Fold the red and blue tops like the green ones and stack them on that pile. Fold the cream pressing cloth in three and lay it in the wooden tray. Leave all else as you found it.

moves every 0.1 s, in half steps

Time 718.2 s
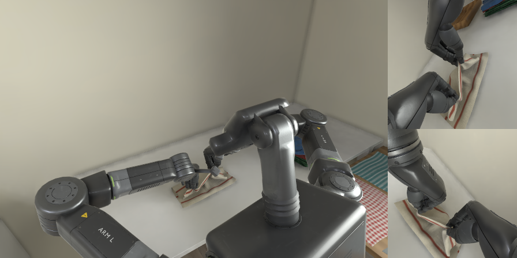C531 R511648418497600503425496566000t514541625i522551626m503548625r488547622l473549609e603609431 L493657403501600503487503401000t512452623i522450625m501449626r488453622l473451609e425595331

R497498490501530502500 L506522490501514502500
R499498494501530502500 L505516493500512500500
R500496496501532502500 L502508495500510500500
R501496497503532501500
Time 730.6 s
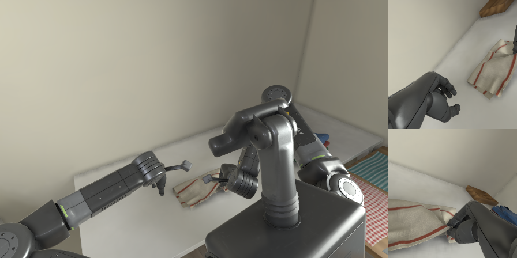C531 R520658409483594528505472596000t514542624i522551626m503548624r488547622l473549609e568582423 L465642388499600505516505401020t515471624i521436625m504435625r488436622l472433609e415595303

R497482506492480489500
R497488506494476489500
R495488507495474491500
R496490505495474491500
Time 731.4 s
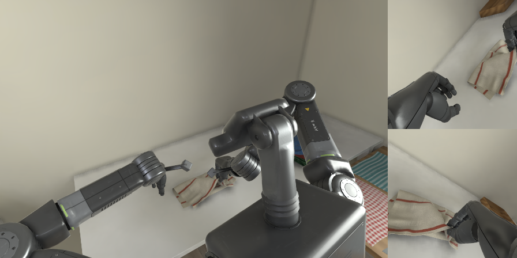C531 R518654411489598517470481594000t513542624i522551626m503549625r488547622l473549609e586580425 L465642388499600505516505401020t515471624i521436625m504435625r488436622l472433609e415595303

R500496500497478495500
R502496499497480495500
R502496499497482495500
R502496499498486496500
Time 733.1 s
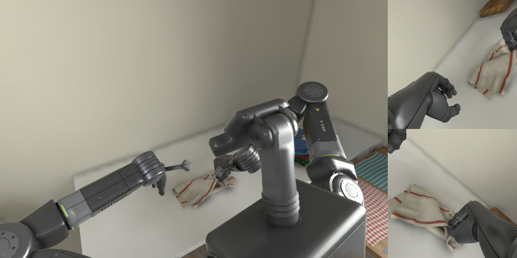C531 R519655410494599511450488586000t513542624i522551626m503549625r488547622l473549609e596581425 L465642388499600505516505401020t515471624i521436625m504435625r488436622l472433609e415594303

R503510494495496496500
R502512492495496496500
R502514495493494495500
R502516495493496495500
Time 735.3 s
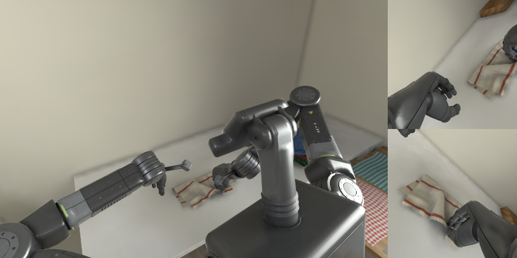C531 R518664407498600504445495583009t515537623i521560626m503561625r487561622l471564610e592586427 L465642388499600505516505401020t515471624i521436625m504435625r488436622l472433609e415595303

Rt501481502i500514499l501509499
Rt500492501i500506499r500505500l501505499
Rt500499500m500501500
Rt500501500i500499500
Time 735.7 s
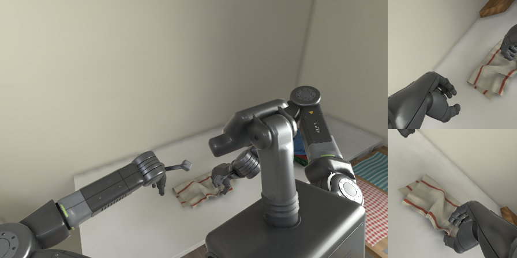C531 R518664407498600504445495583029t515525624i521569625m504569625r487568622l472571609e593586427 L465642388499600505516505401020t515471624i521436625m504435625r488436622l472433609e415595303

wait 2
R501496497
R501494497
hold
R500496500
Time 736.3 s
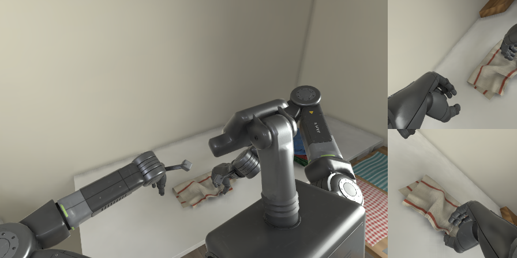C531 R518663407498600504445495583029t515525624i521568625m504569625r487569622l472571609e592585427 L465642388499600505516505401020t515471624i521436625m504435625r488436622l472433609e415595303

R500496500
R502494499
hold
hold
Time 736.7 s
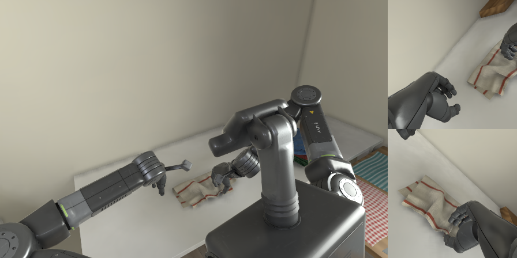C531 R518663407498600504445495583029t515525624i521568625m504569625r487569622l472571609e593585427 L465642388499600505516505401020t515471624i521436625m504435625r488436622l472433609e415595303

hold
R500486500 L506498503
R501474502 L512500505501498502500
R503462505498502501500 L518500508501496502500
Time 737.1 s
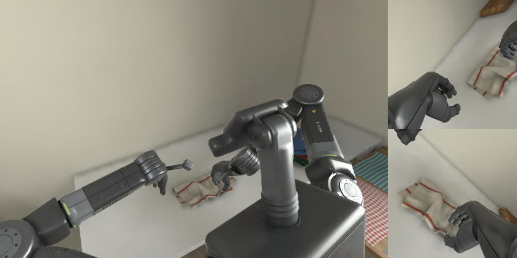C531 R518660408498600504445495583029t515525624i521568625m504569625r487569622l472571609e594584426 L467642389499600505517505402020t515471624i521436625m504435625r488436622l472433609e416594304

R504462507 L520500507501496502500
R507460512498500501500 L521502509500496500500
R510462515e538486486 L522502511500496500500e511488528
R519462522 L523502513499496498500
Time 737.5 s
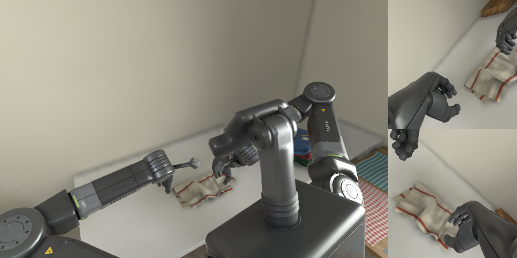C531 R519653410498600503445496584029t515525624i521568625m504569625r487569622l472571609e601581424 L470643390499600505520505402020t515471624i521436625m504435625r488436622l472433609e417593310

R526462527500498500500 L525502512500496500500
R532466535 L524504510498496501500
R536470537 L522504511498496501500
R536478537 L519502510
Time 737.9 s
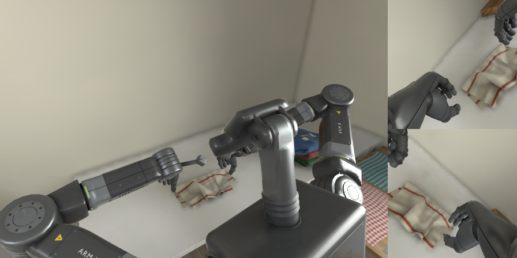C531 R526647417497600503444496583029t515525624i521568625m504569625r487569622l472571609e613583421 L475644393498600504523504403020t515471624i521436625m504435625r488436622l472433609e420591316

R537482535 L515502508499498498500
R533488532e550520484 L514500504500498500500
R529490528 L511500503500498500500
R518494517 L507500501500498500500
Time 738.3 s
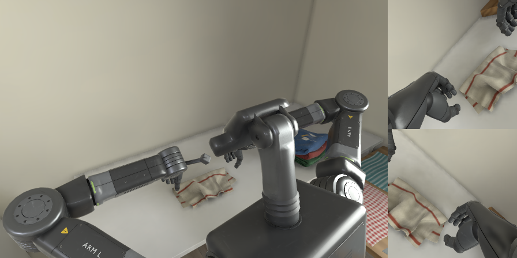C531 R532645424497600503444496583029t515525624i521568625m504569625r487569622l472571609e624587418 L477644395499600504524504403020t515471624i521436625m504435625r488436622l472433609e421591319

hold
hold
R498498496
hold
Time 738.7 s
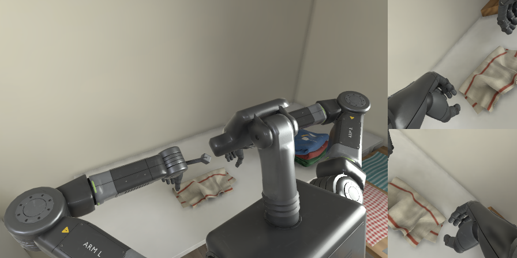C531 R533645424498600503444496583029t515525624i521568625m504569625r487569622l472571609e625588418 L478645395499600504524504403020t515471624i521436625m504435625r488436622l472433609e421591320

R501498497500498500500
R501498497
L499496498
hold
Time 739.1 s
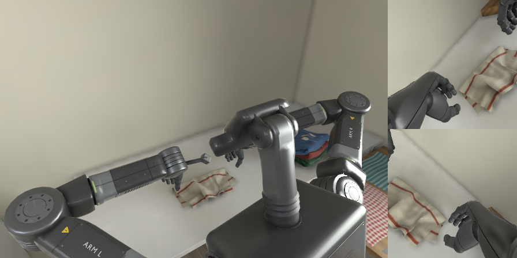C531 R533645424497600503444496583029t515525624i521568625m504569625r487569622l472571609e626588418 L478645395499600504524504403020t515471624i521436625m504435625r488436622l472433609e421591320

hold
hold
R496500484499502498500 L514500492497498499500t500503500i500496500m500497500r500496500l500497500
R493502470496502497500 L527504487495496498500t500504500m500496500l500496500
R491504457495504496500 L539506483495496498500
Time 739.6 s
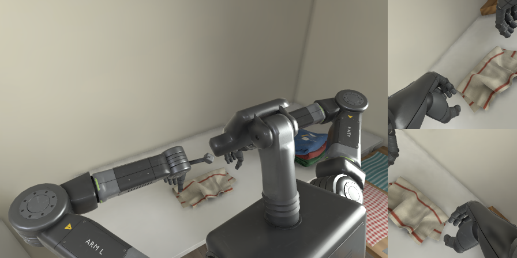C531 R532645421498600502444498583029t515525624i521568625m504569625r487569622l472571609e624587418 L480645394499600502525502403025t515473624i521433625m504433625r488433622l472431609e422590322

R490506456493504495500 L543508483494494497500
R489512451492504493500 L545512482492492498500
R488516449490504494500 L548518483489492497500e527486542
R489522451490504494500 L546524484488492495500
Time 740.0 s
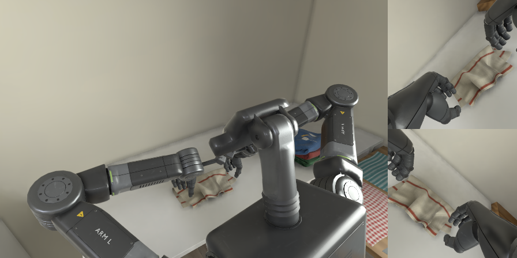C531 R530648411503600496447505585029t515525624i521568625m504569625r487569622l472571609e616583420 L490648390502600495530495405028t515475624i521432625m504431626r488432622l472429609e427588329

R490526456490504494500e447482508 L543526483488490495500
R491530462489506492500 L535530485488490495500
R492532468489506492500 L528532489488490495500
R496534480490506494500 L519534492488492495500
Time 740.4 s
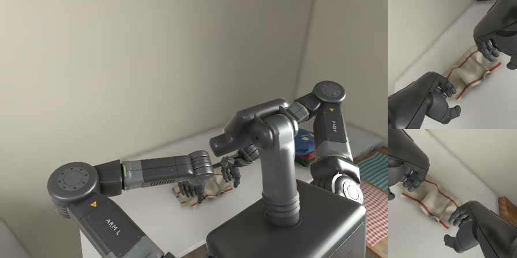C531 R529653405507599489450512586029t515525624i521568625m504569625r487569622l472571609e606580422 L496654388505599489536488407028t515475624i521432625m504431626r488432622l472429609e432589336

R498532488493504495500 L512532496489492497500
R499530494495502496500 L505532497
R500530496 L502530499
R501530497 L499530498
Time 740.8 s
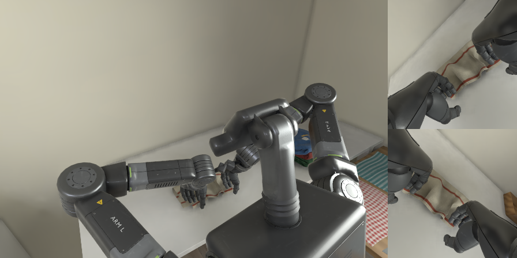C531 R528661403509598485452517586029t515525624i521568625m504569625r487569622l472571609e602583425 L497661388507598484539482409028t515475624i521432625m504431626r488432622l472429609e433592340

R501526497 L499528498
R499516498 L501516497
L501504497
hold
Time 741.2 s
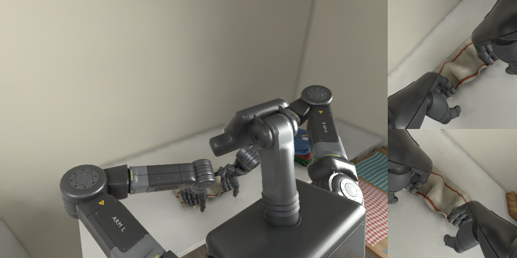C531 R528664403509598485452517586029t515525624i521568625m504569625r487569622l472571609e601585426 L497664388507598484539483409028t515475624i521432625m504431626r488432622l472429609e433595341

R501498497
hold
L499500498
R499500498 L498500501
R499502498 L498502501
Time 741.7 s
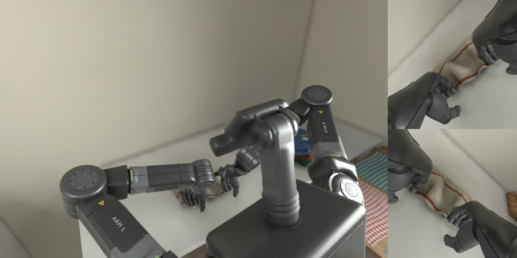C531 R528664403509599485452517586029t515525624i521568625m504569625r487569622l472571609e601585426 L497664388507598484539483409028t515475624i521432625m504431626r488432622l472429609e433595341

R498502501 L496502502
hold
hold
R501498497
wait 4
R498498496
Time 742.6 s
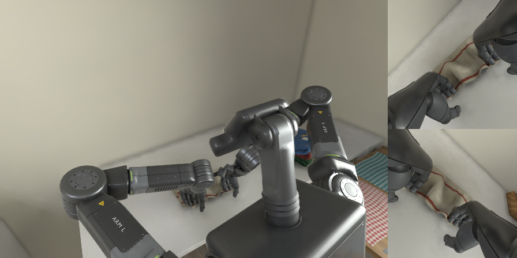C531 R528665404509599485452517586029t515525624i521568625m504569625r487569622l472571609e600585426 L497665388507598484539483409028t515475624i521432625m504431626r488432622l472429609e433596341

Re495494498
hold
hold
hold
hold
